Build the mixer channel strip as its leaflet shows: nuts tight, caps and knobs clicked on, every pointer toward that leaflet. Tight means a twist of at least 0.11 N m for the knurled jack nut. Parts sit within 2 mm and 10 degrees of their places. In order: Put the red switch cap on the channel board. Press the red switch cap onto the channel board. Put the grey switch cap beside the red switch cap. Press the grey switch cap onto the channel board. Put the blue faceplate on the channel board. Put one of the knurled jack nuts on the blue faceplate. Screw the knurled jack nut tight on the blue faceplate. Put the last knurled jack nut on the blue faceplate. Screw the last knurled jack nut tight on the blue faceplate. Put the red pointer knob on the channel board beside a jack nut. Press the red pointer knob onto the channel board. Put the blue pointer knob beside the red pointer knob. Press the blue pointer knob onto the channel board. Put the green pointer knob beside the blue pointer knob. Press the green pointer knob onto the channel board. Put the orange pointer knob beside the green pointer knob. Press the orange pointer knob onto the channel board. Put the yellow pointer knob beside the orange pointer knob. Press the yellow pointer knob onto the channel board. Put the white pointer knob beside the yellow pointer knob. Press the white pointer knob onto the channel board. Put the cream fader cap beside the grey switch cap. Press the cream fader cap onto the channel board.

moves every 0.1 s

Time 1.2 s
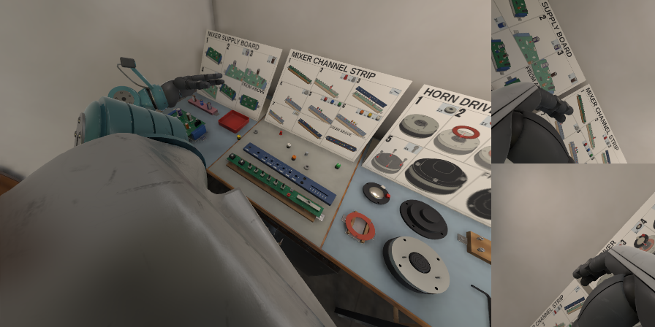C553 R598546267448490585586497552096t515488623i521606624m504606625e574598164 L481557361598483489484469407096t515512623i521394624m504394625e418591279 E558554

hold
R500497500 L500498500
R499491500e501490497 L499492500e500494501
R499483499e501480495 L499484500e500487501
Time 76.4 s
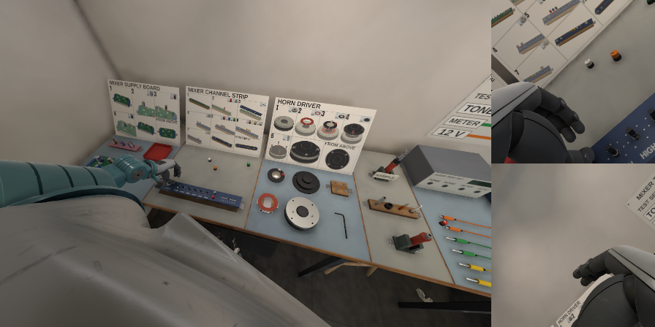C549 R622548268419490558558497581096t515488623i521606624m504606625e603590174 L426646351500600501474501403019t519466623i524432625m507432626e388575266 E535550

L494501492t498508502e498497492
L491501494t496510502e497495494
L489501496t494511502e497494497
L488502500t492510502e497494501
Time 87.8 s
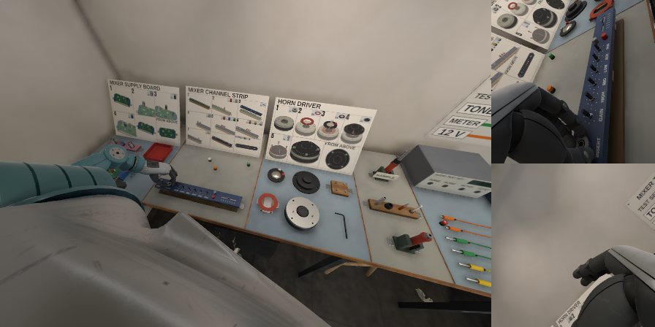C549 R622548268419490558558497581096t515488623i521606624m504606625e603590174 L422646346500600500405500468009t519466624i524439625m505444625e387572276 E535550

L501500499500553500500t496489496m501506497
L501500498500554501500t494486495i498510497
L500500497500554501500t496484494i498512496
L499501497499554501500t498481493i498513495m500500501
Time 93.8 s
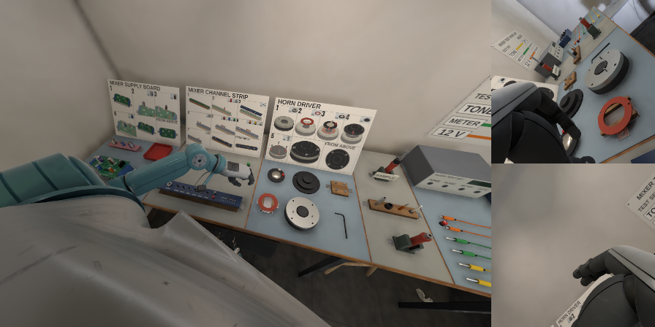C549 R622548268419490558558497581096t515488623i521606624m504606625e603590174 L506633335522597514403522496013t515474624i516435625m506457573e410594294 E535550

L565499492499481491500e560546474
L565499492499481492500t500503501e566540469
L564500492498482492500t500501500e569532465
L563500492498482492500e564521471
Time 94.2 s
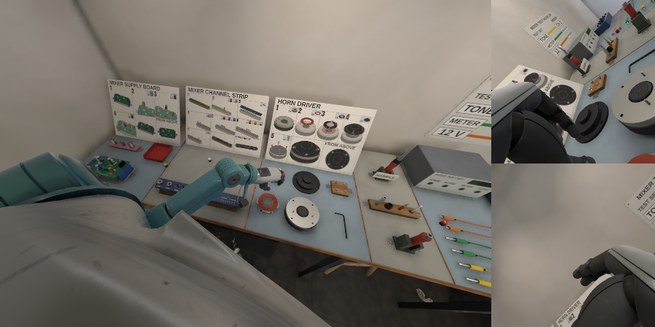C549 R622548268419490558558497581096t515488623i521606624m504606625e603590174 L533632332529594518411533469016t515476625i515431625m506456574e437610281 E535550

L559500492498483492500e552510483
L546500493499487493500e537504492
L532500495499492495500e525501496
L516501497500496498500e513501498
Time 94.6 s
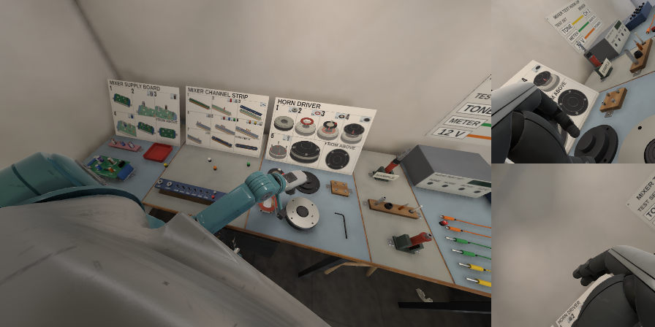C549 R622548268419490558558497581096t515488623i521606624m504606625e603590174 L553632329534592521422540452016t515475624i515431625m506456574e454613276 E535550

hold
hold
L500500500
hold
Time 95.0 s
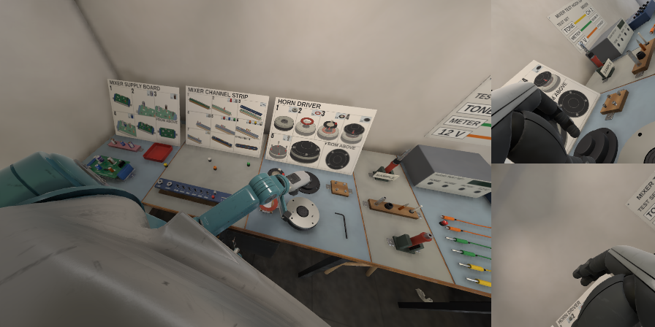C549 R622548268419490558558497581096t515488623i521606624m504606625e603590174 L554632329534591522423541451016t515475624i515431625m506456574e455613276 E535550

B502496499
B506489497
B511480495
B515471492
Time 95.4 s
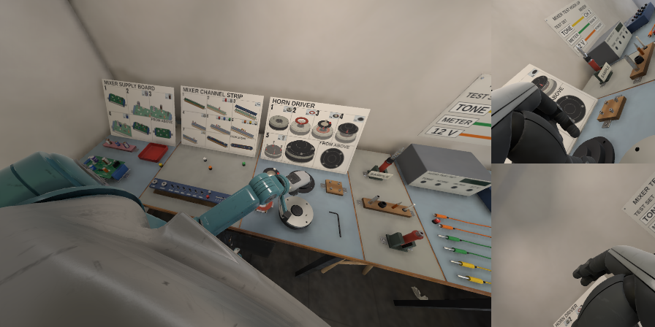C549 R622548268419491558558497581096t515488623i521606624m504606625e602590175 L555632329534591522423541451016t515475624i515431625m506456574e454613276 E535550

B519463490
L501500500 B523457489
B526452488
B528448487
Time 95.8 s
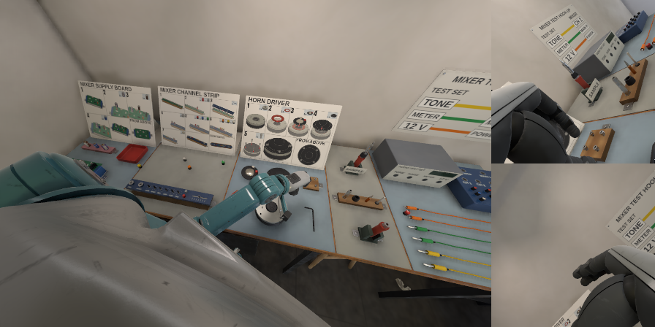C549 R622548268419491558558497581096t515488623i521606624m504606625e600590175 L555632329534591522423541451016t515475624i515431625m506456574e452613276 E535550

B529444485
B531441484
B532439484
B532439485
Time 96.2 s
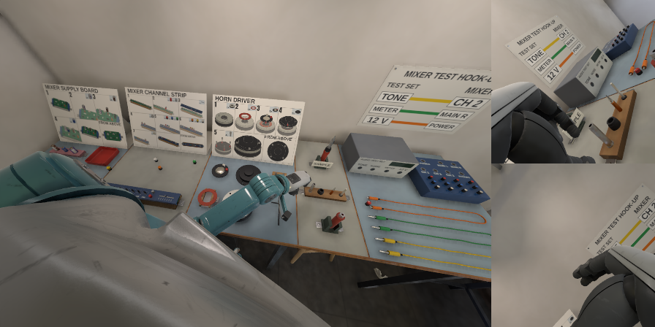C549 R622548268419490558558497581096t515488623i521606624m504606625e603590174 L554632329534591522423541451016t515475624i515431625m506456574e456613276 E535550

B531441485
B530443485
B528446486
B526451487
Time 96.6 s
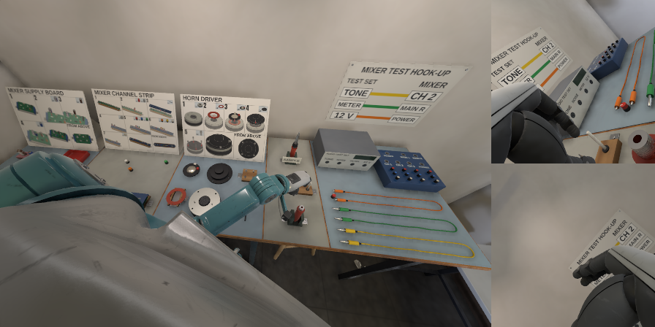C549 R622548268419490558558498581096t515488623i521606624m504606625e600590175 L554632329534591522423540451016t515475624i515431625m506456574e452613276 E535550

B523457489
B519463490
B516470492
B512478494
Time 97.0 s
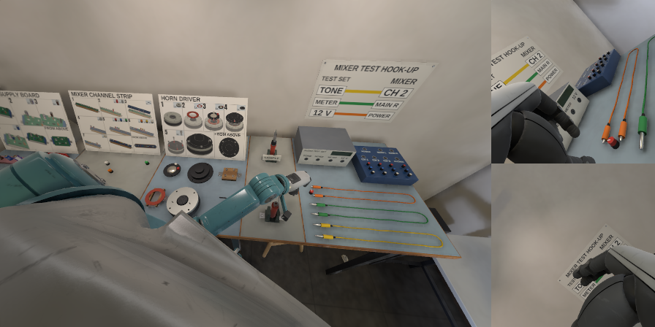C549 R622548268419490558558497581096t515488623i521606624m504606625e601590175 L554632329534591522423540451016t515475624i515431625m506456574e454613276 E535550

B508486496
B503494499
hold
hold
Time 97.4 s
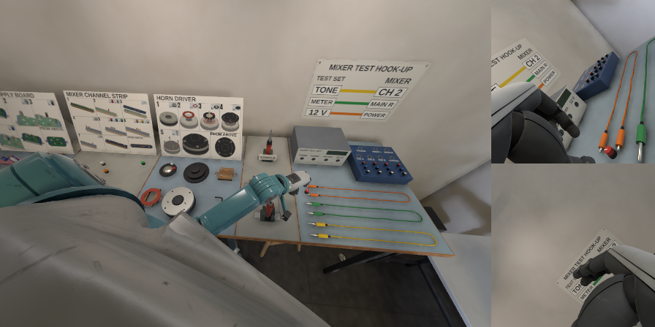C549 R622548268419490558558497581096t515488623i521606624m504606625e603590175 L554632329534591522423541451016t515475624i515431625m506456574e456613276 E535550

hold
hold
hold
hold
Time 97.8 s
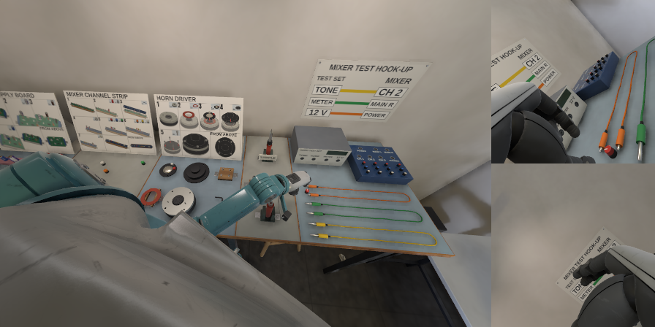C549 R622548268419490558558497581096t515488623i521606624m504606625e603590174 L554632329534591522423541451016t515475624i515431625m506456574e455613276 E535550

L512503508495500506500e515495523
L525507517491500513500e532487547
L533515524488499518500e543477559
L535525526487499520500e549467558
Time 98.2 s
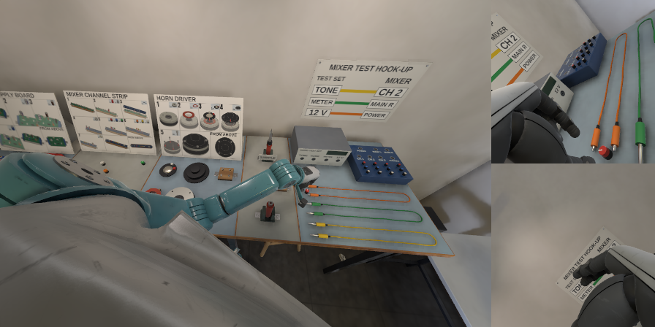C549 R622548268419490558558498581096t515488623i521606624m504606625e603590174 L564638336515598510417518447016t515475624i515431625m506456574e467608291 E535550

L529529523489499517500e546467544
L518530515492499511500
L509527506496500505500
L504518501
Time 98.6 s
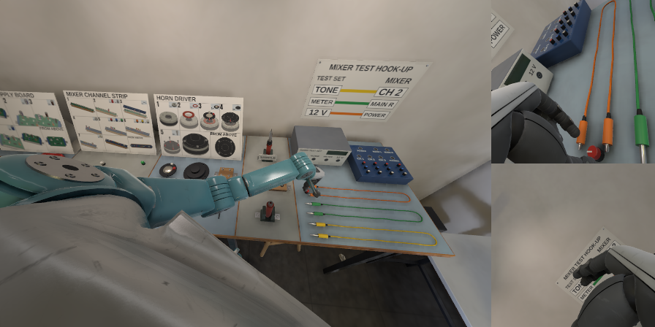C549 R622548268419490558558497581096t515488623i521606624m504606625e603590174 L571649341500600500416500445016t515475624i515431625m506456574e482598303 E535550

L501510500500500500500
hold
hold
hold
hold
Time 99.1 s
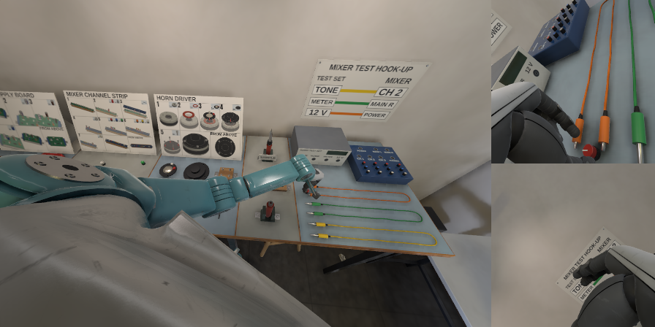C549 R622548268419490558558497581096t515488623i521606624m504606625e603590174 L571651341500600500416500445016t515475624i515431625m506456574e483598302 E535550

L500506500500499500500t500497500i500503500
L500512500t500495500i500505500
L500512500500499500500t500495500i500505500
L500509500t500496500i500505500
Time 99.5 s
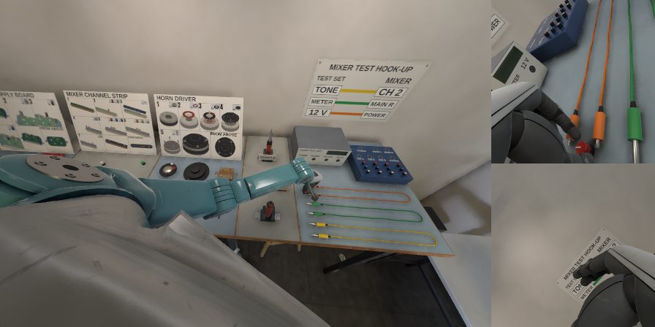C549 R622548268419490558558497581096t515488623i521606624m504606625e603590174 L571655341500600500417500444009t515471624i515436626m506456574e483598302 E535550

Lt500496500i500505500
Lt499496500i500505500
L500500500t500496500i501506500
Lt500496500i501506500
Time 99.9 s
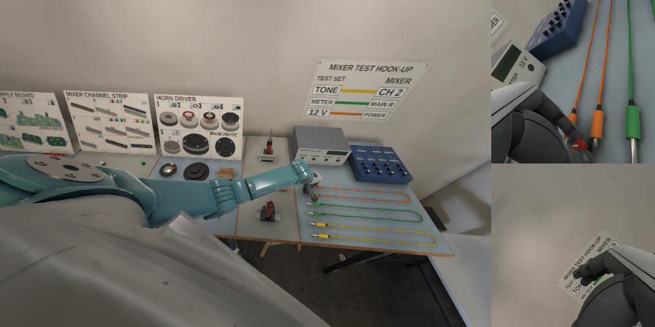C549 R622548268419490558558497581096t515488623i521606624m504606625e603590174 L571655341500600500417500444004t515468625i516441626m506456574e484598301 E535550

Lt500497499i500504499
Lt501493498i501507497m500500498
L499499500t501489496i501510495m500500497
L493491499i502509496m500500497
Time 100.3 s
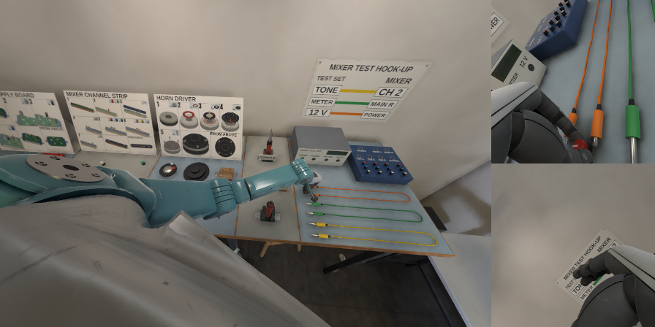C549 R622548268419490558558497581096t515488623i521606624m504606625e603590174 L571655341500600500417500444002t515467624i516442625m506456572e483598301 E535550

L484482497501500499500t501489497i502510497m500500497
L467478494503501498500m500500497e457513503
L451478490505501498500m500500497e440515502
L442480487506502497500
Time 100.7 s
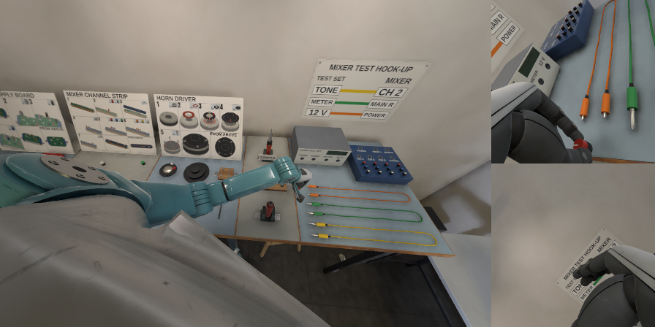C549 R622548268419490558558497581096t515488623i521606624m504606625e603590174 L555646338503600506417506445002t515466624i516442626m506456568e467603302 E535550

L439482487506502497500i501511496m500500497
L438484488507502496500
L438485491508502496500
L437485499510502495500m500500497
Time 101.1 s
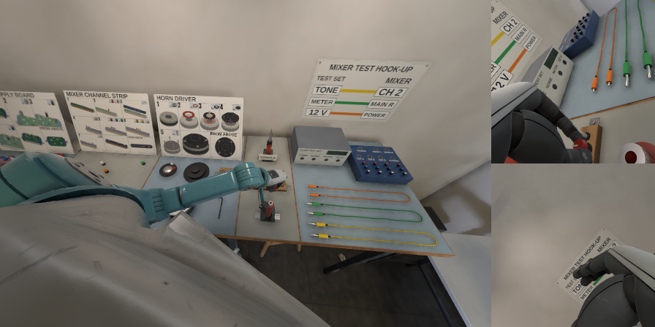C549 R622548268419490558558497581096t515488623i521606624m504606625e603590174 L529638334510598517416518449002t515466624i516442625m506456566e437604298 E535550

L439486507511502495500
L445487519511503495500
L453488528511503495500m500499498
L466491527509502496500
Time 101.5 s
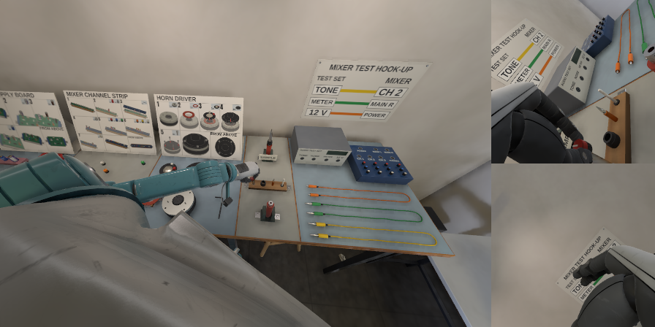C549 R622548268419490558558497581096t515488623i521606624m504606625e603590174 L508633343519593531416532456002t515466624i516442625m506455563e411592297 E535550

L478495520506501497500
L489498511
hold
hold
L500500501
